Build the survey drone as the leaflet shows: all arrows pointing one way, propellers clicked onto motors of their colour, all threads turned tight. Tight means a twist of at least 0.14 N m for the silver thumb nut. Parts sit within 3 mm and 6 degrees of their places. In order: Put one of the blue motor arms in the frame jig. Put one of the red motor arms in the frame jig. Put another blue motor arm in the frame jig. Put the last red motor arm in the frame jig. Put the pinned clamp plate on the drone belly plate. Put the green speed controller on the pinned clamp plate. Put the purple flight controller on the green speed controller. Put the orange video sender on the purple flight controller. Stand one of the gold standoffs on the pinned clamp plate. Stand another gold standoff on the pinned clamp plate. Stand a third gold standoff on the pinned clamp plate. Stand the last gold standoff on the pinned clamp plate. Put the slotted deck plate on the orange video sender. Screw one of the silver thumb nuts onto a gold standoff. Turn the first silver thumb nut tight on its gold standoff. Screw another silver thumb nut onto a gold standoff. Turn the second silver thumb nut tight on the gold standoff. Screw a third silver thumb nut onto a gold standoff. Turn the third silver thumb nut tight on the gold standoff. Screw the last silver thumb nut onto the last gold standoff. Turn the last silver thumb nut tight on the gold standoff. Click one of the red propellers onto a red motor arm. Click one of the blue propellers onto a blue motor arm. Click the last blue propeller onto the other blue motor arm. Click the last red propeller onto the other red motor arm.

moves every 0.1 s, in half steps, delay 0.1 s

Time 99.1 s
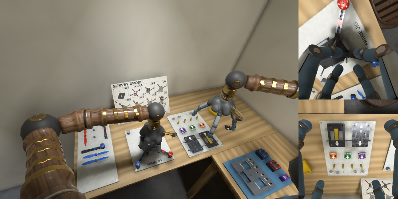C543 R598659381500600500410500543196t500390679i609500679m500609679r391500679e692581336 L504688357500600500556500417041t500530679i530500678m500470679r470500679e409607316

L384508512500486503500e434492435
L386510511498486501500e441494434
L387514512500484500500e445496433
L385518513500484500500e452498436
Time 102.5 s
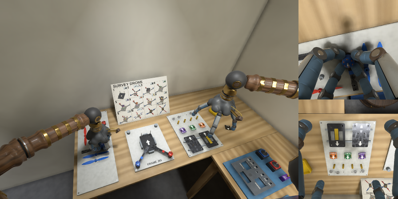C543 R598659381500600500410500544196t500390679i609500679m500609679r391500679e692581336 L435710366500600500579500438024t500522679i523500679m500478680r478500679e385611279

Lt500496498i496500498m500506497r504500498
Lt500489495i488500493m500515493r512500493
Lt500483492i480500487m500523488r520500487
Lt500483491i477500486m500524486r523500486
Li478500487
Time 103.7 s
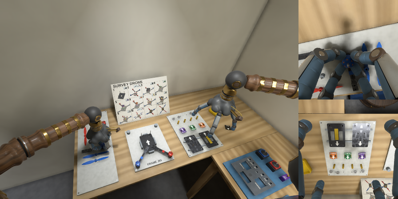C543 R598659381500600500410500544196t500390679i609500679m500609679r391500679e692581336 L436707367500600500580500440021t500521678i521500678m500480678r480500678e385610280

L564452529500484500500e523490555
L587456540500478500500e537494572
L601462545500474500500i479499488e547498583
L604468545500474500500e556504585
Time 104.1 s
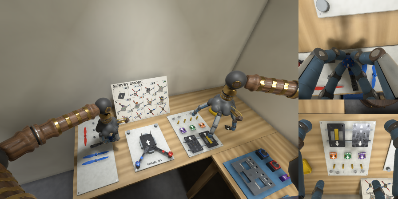C543 R598659381500600500410500544196t500390679i609500679m500609679r391500679e692581336 L454698375500600500588500453021t500520678i521500678m500480678r480500678e392608294

L603470548500474500500e562506583
L605474547500474500500e568506581
L604478545501472502500e571504579
L604480545503472500500e576504575
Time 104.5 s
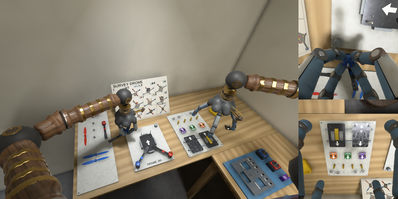C543 R598659381500600500410500544196t500390679i609500679m500609679r391500679e692581336 L478692386499600499596501473021t500520678i521500678m500480678r480500678e406609312

L605480547502474499500e581502572
L605482547502474499500e587500570
L605486547502474499500e591500565
L603490548502474499500m500525485r521499488e597502560
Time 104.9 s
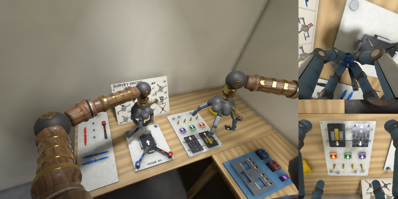C543 R598659381500600500410500544196t500390679i609500679m500609679r391500679e692581336 L501689397500600499600500493021t500520678i521500678m500480678r480500678e425609328

L599492546503474500500e598500554
L585496537503478500500e587502543
L567502530503482500500e573504531
L543506520502488499500e550504517
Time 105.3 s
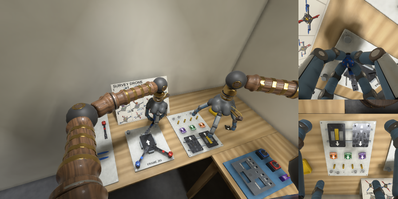C543 R598659381500600500410500544196t500390679i609500679m500609679r391500679e692581336 L521688407499600499599501511021t500520678i521500678m500480678r480500678e444609337

L522508509502494499500
L507506502
hold
hold
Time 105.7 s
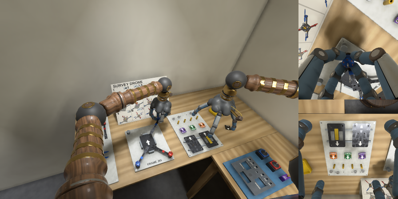C543 R598659381500600500410500543196t500390679i609500679m500609679r391500679e692581336 L524690408500600499599501514021t500520678i521500678m500480678r480500678e448610338

L498498497502500499500t500483491i480499489r520499488
hold
L498498497
L490498500
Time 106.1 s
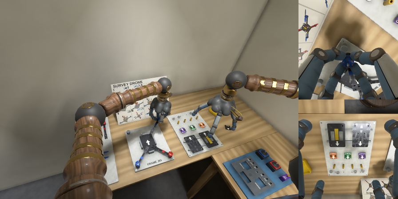C543 R598659381500600500410500544196t500390679i609500679m500609679r391500679e692581336 L524690408500600500599500514021t500520678i521500678m500479678r480500678e447610338

L484498505
L484500505
L488500501
L494502499
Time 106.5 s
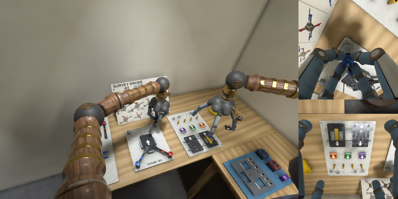C543 R598659381500600500410500544196t500390679i609500679m500609679r391500679e692581336 L521690410500600499599500514021t500520678i521500678m500479678r480500678e446610338

L499502498
L500504497
L498506497
L498506497
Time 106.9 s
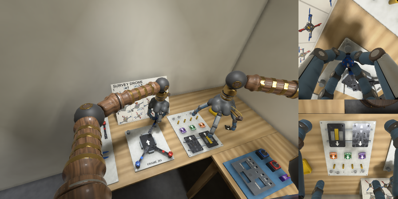C543 R598659381500600500410500544196t500390679i609500679m500609679r391500679e692581336 L521692410500600499599500514021t500520678i521500678m500479678r480500678e446611337

L498506497
hold
hold
hold
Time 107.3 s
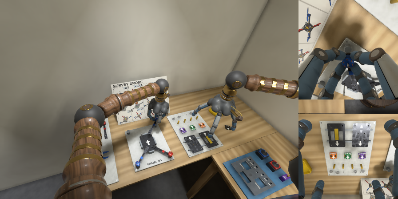C543 R598659381500600500410500544196t500390679i609500679m500609679r391500679e692581336 L521693410500600500599500514021t500520678i521500678m500479678r480500678e446612337

hold
hold
Lt500483490i481499489m500526484r519500489
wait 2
L498506497
L498518497
L499532496e514510502
L499540496
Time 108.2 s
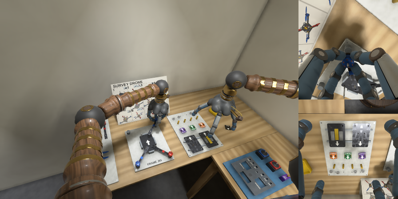C543 R598659381500600500410500544196t500390679i609500679m500609679r391500679e692581336 L521697410500600499599500514021t500520678i521500678m500479678r480500678e447613337

L500536497
L499528496500502500500
L502516496500504500500
L504508495500506500500
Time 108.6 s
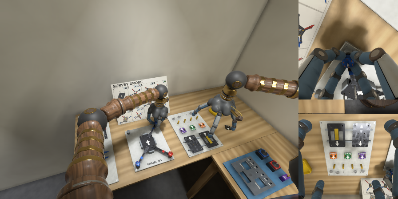C543 R598659381500600500410500544196t500390679i609500679m500609679r391500679e692581336 L521704409500600499599500512021t500520678i521500678m500479678r480500678e449616336

hold
hold
L500500497
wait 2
Ri506500498r494500498
Ri516500493r484500493 Li482500490m500527483r519499490
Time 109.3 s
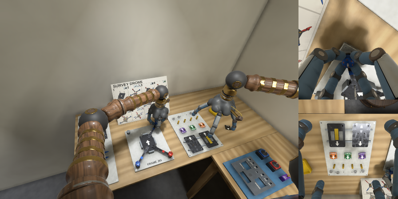C543 R598659381500600500410500544196t500390679i610500679m500609679r390500679e692581336 L522704409500600499599500511021t500520678i521500678m500479678r480500678e449616336

Ri524500488r476500488
Ri529500482r471500482
hold
Ri514500489r486500489
